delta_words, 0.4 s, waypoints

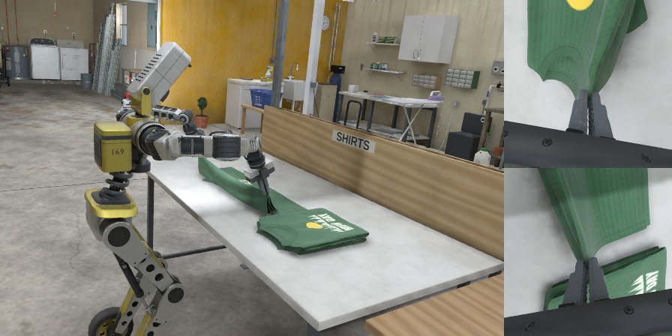R 96 556 1656, 33 92 20, 79 -39 47, 5. L -229 556 2184, 34 92 20, -79 39 -47, 4. Base. Camera 1465, 2 27 96, 100 -8 0

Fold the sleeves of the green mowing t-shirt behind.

R left 2 down 2 near 1 tipaway 0 open 2 L left 2 down 2 near 1 tipaway 0 open 2 B500500500
